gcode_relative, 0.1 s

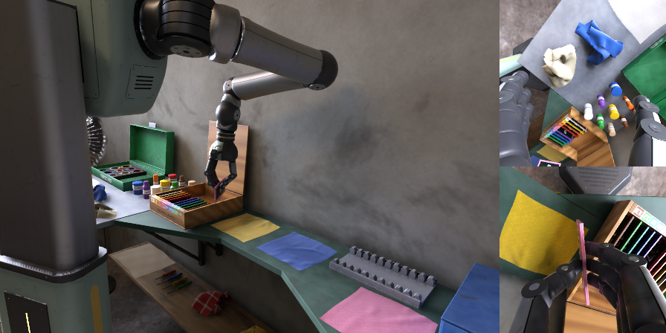R 376 -166 144, -4 10 -99, -13 99 10, 0, tips 0 -8 144, 23 9 146, 0 9 146, -23 9 146. L 368 372 303, -1 0 -100, 97 25 -1, 126, tips 0 76 145, 23 -74 147, 0 -74 147, -23 -74 147. Base. Camera -543 -585 454, 92 32 -24, 33 -94 2

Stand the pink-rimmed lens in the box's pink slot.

T1 G91 G1 X2.9 Y13.9 Z-0.1 A0.3 B0.3 C-2.8 S0.0
